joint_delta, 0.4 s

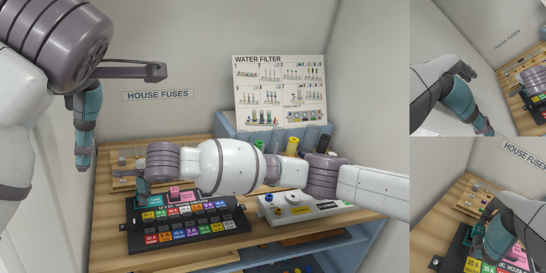R joints 90 5 -75 89 24 -92 88, 761 226 49, 7 13 -99, 98 -21 5, 10, tips 24 36 133, 27 77 135, 9 55 78. L joints 79 72 -14 134 68 -95 38, 575 360 410, 25 9 -96, -97 9 -24, 119, tips 22 14 152, 30 -130 154, 6 -130 154. Torso joints 452. Base. Camera 132 362 650, 75 -41 -52, -44 -90 7

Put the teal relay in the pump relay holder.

R498500499500498502501490t501510497i502490496m500500500 B500500500
